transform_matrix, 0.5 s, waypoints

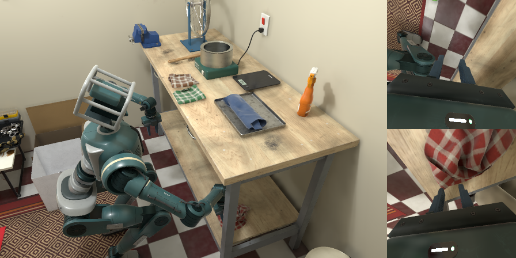R 519 -263 316, 15 -22 -96, 98 -5 17, 34. L 274 311 560, 0 0 -100, 99 17 0, 37. Base. Camera 42 -1081 1647, 27 75 -61, 94 -34 -1
right matrix: 0.081 0.985 0.153 0.519 0.975 -0.046 -0.217 -0.263 -0.207 0.167 -0.964 0.316; gripper: 0.034
left matrix: -0.171 0.985 -0.003 0.274 0.985 0.171 0.004 0.311 0.005 -0.003 -1.000 0.560; gripper: 0.037
base: 0.000 0.000 0.000

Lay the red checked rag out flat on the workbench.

right matrix: 0.560 0.820 -0.118 0.526 0.816 -0.570 -0.096 -0.268 -0.145 -0.042 -0.988 0.293
